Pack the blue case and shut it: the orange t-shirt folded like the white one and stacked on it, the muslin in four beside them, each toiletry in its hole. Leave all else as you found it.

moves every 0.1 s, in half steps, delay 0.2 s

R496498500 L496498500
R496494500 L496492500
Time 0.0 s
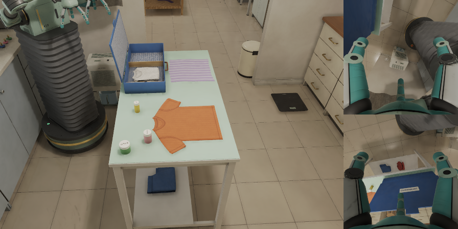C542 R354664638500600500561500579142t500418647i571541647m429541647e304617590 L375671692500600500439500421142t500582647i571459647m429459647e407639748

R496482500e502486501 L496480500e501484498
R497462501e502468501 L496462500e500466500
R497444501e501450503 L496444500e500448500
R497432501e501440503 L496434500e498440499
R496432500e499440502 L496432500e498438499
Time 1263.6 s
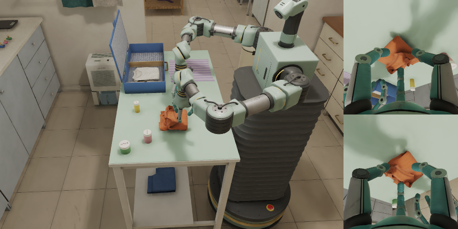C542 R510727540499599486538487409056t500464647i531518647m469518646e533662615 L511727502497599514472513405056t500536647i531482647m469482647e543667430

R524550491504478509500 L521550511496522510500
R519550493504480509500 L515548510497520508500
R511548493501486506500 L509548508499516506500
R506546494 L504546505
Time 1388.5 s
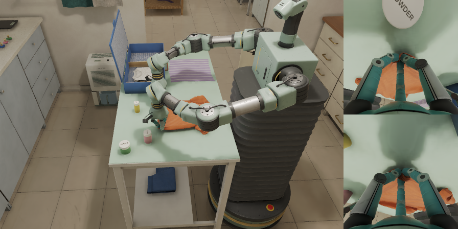C542 R481745553506599492595497531004t500494648i509507649m490507647e531682604 L483745501505599509402503520003t500507649i509494648m491493648e537685453

L501500498
hold
hold
hold
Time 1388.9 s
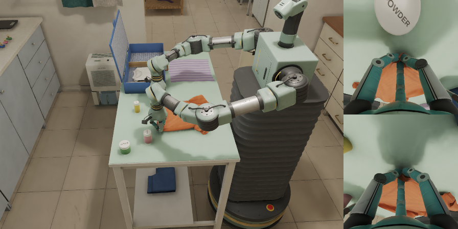C542 R479748553504600493595499531004t500494648i509507649m490507647e531683603 L482748501503600507402502520003t500507649i509494648m491493648e537686454

hold
Rt500508495i489492493m509494495 Lt500491494i489508493m511508493
Rt500495498i500498496m499500498 Lt500504498i500501497m500501497
Rt500481499i513506498m488506500 Lt500519498i513494498m487494498
Rt500479499i517509499m484509500 Lt500521499i517490499m483491499
Rt500481499i516509500m485508500 Lt500519499i516490500m483491500
Rt500491499i509505500m492504500 Lt500509500i509495501m491495501
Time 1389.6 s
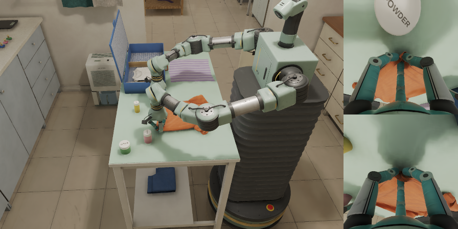C542 R479748553503600493595499531019t500482647i514509646m484509646e531683603 L482748501503600507402502520018t500518647i515492646m486492646e537687454

Rt500497500 Lt500503500
Li501500500
hold
R503496499
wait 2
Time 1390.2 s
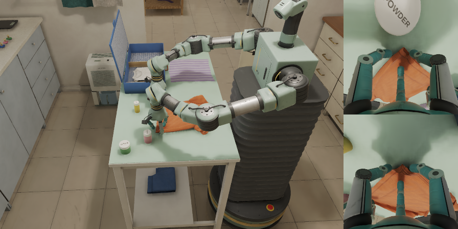C542 R479748553503600493595499531045t500469647i527516646m474515646e531683603 L482748501503600507402502520045t500531647i526485646m473485647e537687454

hold
hold
R503496499 L503496499
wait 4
R502496501 L504494500
hold
hold
R504496500 L503496499
hold
hold
R503496499
hold
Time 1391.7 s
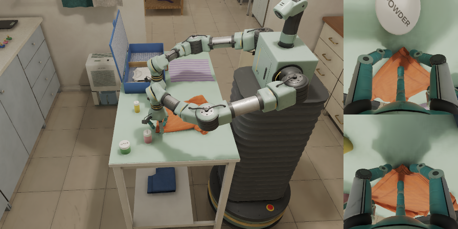C542 R479747553503600493595499531045t500469647i527516646m474515646e531683603 L482747501503600507402502520045t500531647i526485646m473485647e537686454

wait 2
R503486499e497488493 L503486499
R504474500 L503476499
R504462500 L503462499
R504456500 L506458499
R504452500 L507452500
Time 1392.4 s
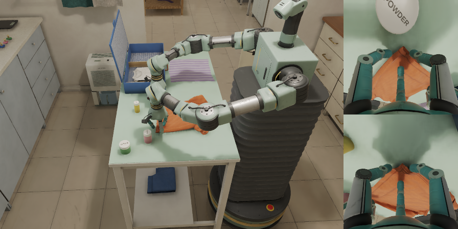C542 R479746553503600493595499531045t500469647i527516646m474515646e531681603 L482746501503600507402502520045t500531647i526485646m473485647e536685454

R507450500 L507450500
R507450500501506498500 L507450500500496500500
R512452500501514498500 L510452499500488500500
R515452502501526498500 L516452501500476500500
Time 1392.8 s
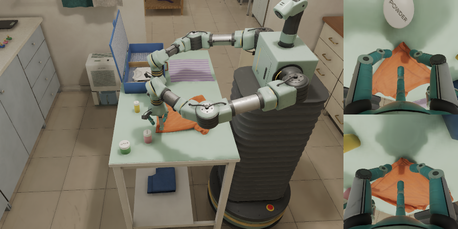C542 R479739553503600493595499531045t500469647i527516646m474515646e531677605 L482739501503600507402502520045t500531647i526485646m473485647e536681453

R524452503501536498500 L523452500498464499500
R535452505501542498500 L533452500499456497500
R543452506501546498500 L545452500499454497500
R555454511501546498500 L557454500499452497500
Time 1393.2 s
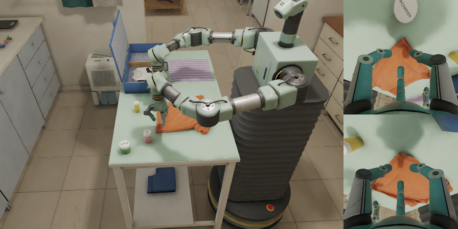C542 R481732554503600493598498520045t500469647i527516646m474515646e531672607 L484732501502600507400502509045t500531647i526485646m473485647e536676450

R565456510501548498500 L567456499499452497500
R574458513501546498500 L575460500499452497500
R581462513499546497500 L583462500499454497500
R587466516499544497500 L588466498499456497500
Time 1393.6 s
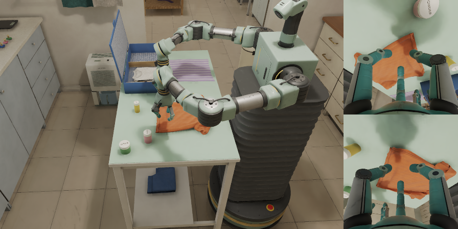C542 R489725555502600493600498494045t500469647i527516646m474515646e533665614 L492725501501600507402503483045t500531647i527485646m473485647e537670444

R589470516499544497500 L591468498499458497500
R591472517502542497500 L593474499499460497500
R589476516502538497500 L590476499499462497500
R588480515502536497500 L588480498501464498500
